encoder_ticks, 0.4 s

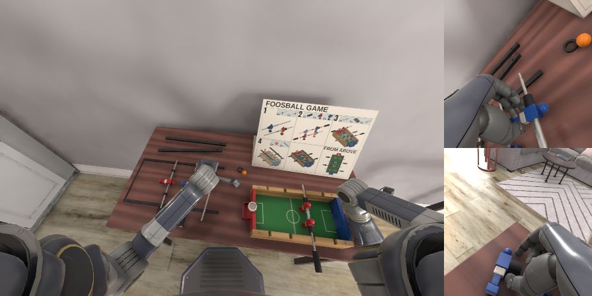R joints 85 72 -132 88 54 -90 -163, 221 -527 16, 8 -36 -93, -97 -24 1, 18, tips 15 25 125, 14 73 126, 6 43 74, -10 40 66, -22 39 59. L joints 29 12 -70 98 -17 -76 33, 445 57 48, 3 17 -99, -99 13 0, 6, tips 9 -34 124, 25 -55 125, 5 -55 123, -10 -42 57, -21 -38 54. Torso joints 648. Base. Head 0 53. Camera 107 -1 701, 60 0 -80, 0 -100 0
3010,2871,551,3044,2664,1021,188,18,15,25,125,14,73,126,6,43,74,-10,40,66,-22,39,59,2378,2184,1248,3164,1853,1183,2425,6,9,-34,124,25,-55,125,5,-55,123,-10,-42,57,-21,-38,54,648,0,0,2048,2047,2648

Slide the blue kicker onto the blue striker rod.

2948,2846,556,2966,2703,976,144,16,15,25,125,15,69,125,6,43,74,-10,40,66,-21,39,59,2373,2187,1248,3163,1854,1179,2429,0,22,-72,106,20,-39,118,5,-42,117,-10,-41,56,-20,-38,54,648,0,0,2048,2046,2648
